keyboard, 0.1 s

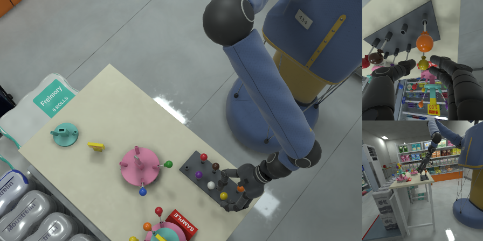R 160 1306 192, -53 82 -21, 37 0 -93, 33, tips 0 -28 177, 15 27 178, -15 27 178. Base. Camera 2260, 1 94 33, 100 -1 0

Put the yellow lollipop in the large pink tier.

> x10
